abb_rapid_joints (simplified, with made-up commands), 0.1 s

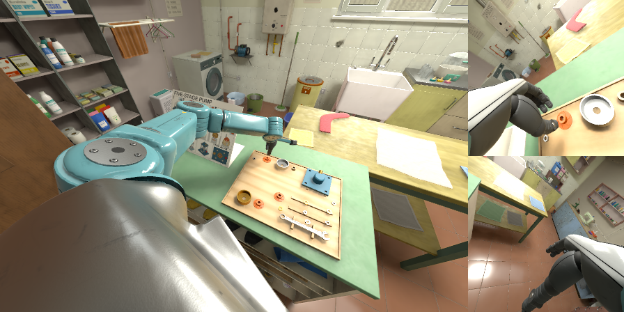R joints 94 102 -81 129 -110 70 -135, 371 -450 1142, 0 0 -100, 97 -24 0, 96, tips 15 -12 123, 21 106 124, 4 106 125. L joints 68 52 -82 81 39 -68 84, 567 410 940, -1 0 -100, -74 -68 1, 25, tips 15 -27 124, 24 -67 125, 6 -67 126. Torso joints 398. Base. Head 53 45. Camera 90 65 1458, 43 57 -70, 80 -60 0
T_ROB_R: MoveAbsJ [93.9,102.0,-81.5,129.3,-109.9,69.6,-135.1], v10, fine, tool0;
T_ROB_R: g_MoveTo 96.0;
T_ROB_R: Set_thumb [15.0,-12.0,123.1];
T_ROB_R: Set_index [21.2,105.6,124.3];
T_ROB_R: Set_middle [4.0,106.3,125.3];
T_ROB_L: MoveAbsJ [68.4,51.5,-82.1,80.5,38.5,-68.3,84.3], v10, fine, tool0;
T_ROB_L: g_MoveTo 25.2;
T_ROB_L: Set_thumb [15.0,-26.7,124.4];
T_ROB_L: Set_index [23.8,-66.7,125.2];
T_ROB_L: Set_middle [6.3,-67.1,125.7];
Set_torso [398.2];
Set_base [0.0,0.0,0.0];
Set_head [52.8,44.6];

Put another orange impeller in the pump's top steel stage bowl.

T_ROB_L: MoveAbsJ [66.5,50.1,-82.2,77.3,37.2,-65.1,84.4], v150, fine, tool0;
T_ROB_L: g_MoveTo 25.4;
T_ROB_L: Set_thumb [15.2,-26.5,124.8];
T_ROB_L: Set_index [23.7,-66.7,125.9];
T_ROB_L: Set_middle [6.3,-67.2,125.8];
Set_base [-0.1,0.1,0.0];
